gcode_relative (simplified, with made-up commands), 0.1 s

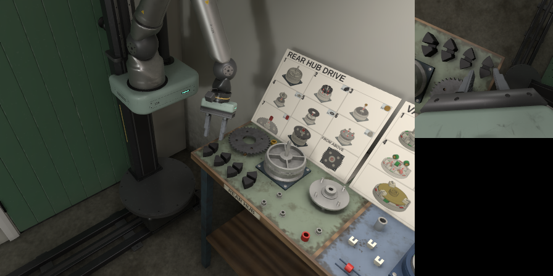R 442 20 871, 19 -33 -92, -87 -49 0, 43. Base. Camera 1063 -514 1559, -59 48 -65, 62 78 1

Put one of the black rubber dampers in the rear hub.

G91 G1 X-0.5 Y0.2 Z-5.7
